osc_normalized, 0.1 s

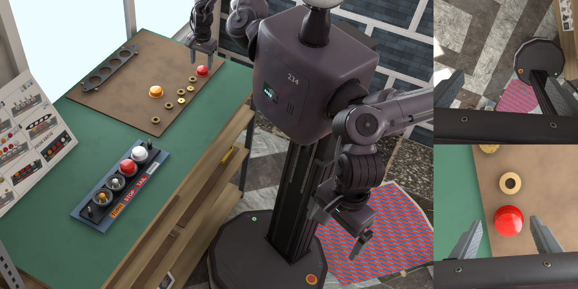R -33 -571 71, 0 0 -100, 41 -91 -1, 64. L 339 382 409, 0 0 -100, 0 -100 0, 110. Base. Camera 889 632 1247, -44 -51 -74, -79 61 5

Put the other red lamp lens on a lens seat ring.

[-0.017, -0.013, -0.037, 0.000, 0.000, 0.000, -0.16, 0.000, 0.000, 0.000, 0.000, 0.000, 0.000, -1.00, 0.000, 0.000, 0.000]
